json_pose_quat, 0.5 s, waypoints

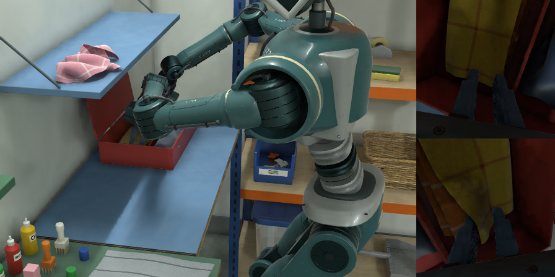R 629 -280 50, 44 -5 -89, 88 21 42, 19. L 560 -72 56, 35 -2 -94, -92 -21 -34, 18. Base. Camera -264 1270 799, 37 -83 -42, -92 -40 0
{"right": {"position": [0.629, -0.280, 0.050], "rotation": [0.193, 0.616, 0.754, 0.124], "gripper": 0.019}, "left": {"position": [0.560, -0.072, 0.056], "rotation": [0.103, -0.765, 0.619, -0.147], "gripper": 0.018}, "base": [0.000, 0.000, 0.000]}

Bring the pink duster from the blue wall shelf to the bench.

{"right": {"position": [0.600, -0.278, 0.106], "rotation": [0.214, 0.615, 0.747, 0.135]}, "left": {"position": [0.549, -0.068, 0.109], "rotation": [0.146, -0.753, 0.615, -0.181]}, "base": [-0.001, 0.000, 0.001]}
